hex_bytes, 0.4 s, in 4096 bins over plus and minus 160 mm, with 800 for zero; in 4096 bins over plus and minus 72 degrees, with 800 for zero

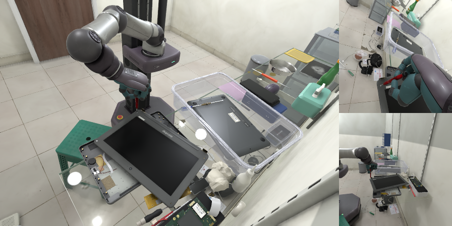R -59 414 478, 7 100 4, 96 -8 27, 0, tips 18 35 106, 19 55 108, 7 45 63, -11 44 56, -22 42 51. Camera 503, 8 70 71, 99 -12 0

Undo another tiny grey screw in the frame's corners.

8027F87F98038077DFFFF800800800800800800800800800800800800800800800
